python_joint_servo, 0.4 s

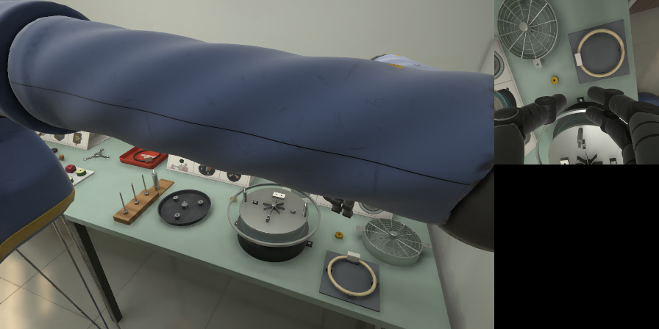R joints 118 95 -125 108 -79 -7 -61, 511 -738 222, 9 -2 -100, -96 27 -9, 26, tips 0 -25 176, 15 24 178, -15 24 178. Torso joints 913. Base. Camera -155 -699 725, 79 31 -53, 37 -93 0
arm.servo_j([2.057, 1.664, -2.176, 1.886, -1.386, -0.130, -1.070])
arm.gripper.move(0.026)
arm.move_thumb(0.000, -0.025, 0.176)
arm.move_index(0.015, 0.024, 0.178)
arm.move_middle(-0.015, 0.024, 0.178)
torso.move(0.913)
base.move(0.000, 0.000, 0.000)

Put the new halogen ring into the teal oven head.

arm.servo_j([1.943, 1.589, -2.247, 1.706, -1.255, -0.061, -1.411])
arm.gripper.move(0.027)
arm.move_index(0.015, 0.023, 0.178)
